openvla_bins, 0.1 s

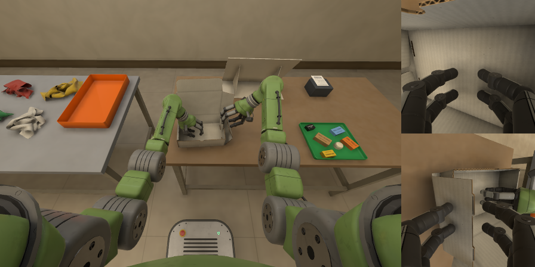R 136 -64 781, -58 49 65, -81 -29 -50, 42, tips 18 -29 146, 18 29 147, -18 29 147, -18 -29 146. L -23 -8 877, 42 50 76, -91 27 33, 28, tips 19 21 146, 18 -23 146, -18 -23 147, -18 22 146. Base. Head 0 55. Camera 738, 0 -57 -82

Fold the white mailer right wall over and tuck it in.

147 128 129 128 126 130 100 128 128 128 128 128 128 128 128 128 128 128 128 128 128 128 128 128 128 102 128 128 128 128 128 128 128 128 128 128 128 128 128 128 128 128 128
